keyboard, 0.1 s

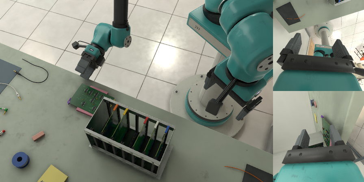R -212 862 591, -47 25 -85, 6 96 26, 62. L 217 545 304, 0 100 0, -61 0 79, 94. Camera 922, 0 86 51, 100 0 0

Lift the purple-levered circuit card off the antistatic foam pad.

R> d1 f1 s1 k1
